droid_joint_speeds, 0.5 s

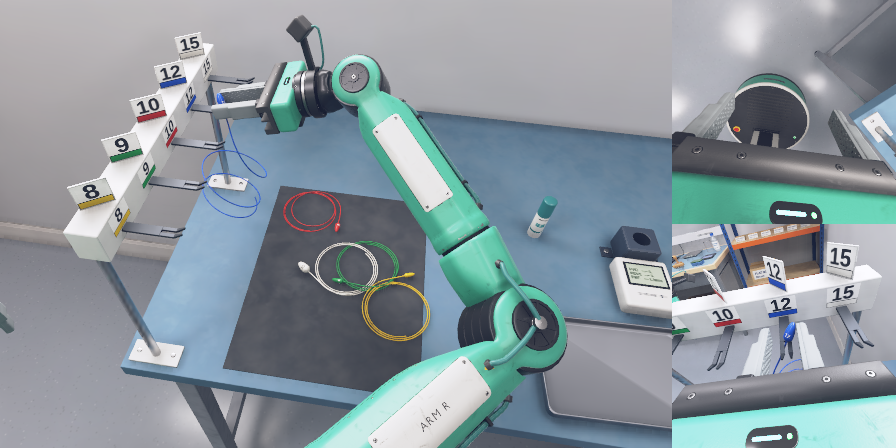R joints 84 83 -61 90 144 -59 -52, 606 -469 293, 58 77 -26, 80 -61 0, 29. L joints 101 16 -84 101 102 -96 86, 500 -25 120, 0 0 -100, 0 -100 0, 110. Torso joints 471. Camera 0 -321 733, 56 -32 -76, -47 -88 2

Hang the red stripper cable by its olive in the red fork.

[0.00, 0.07, 0.04, -0.05, 0.03, -0.15, -0.07, 0.74, 0.00, 0.00, 0.00, 0.00, 0.00, 0.00, 0.00, 0.00, 0.000]
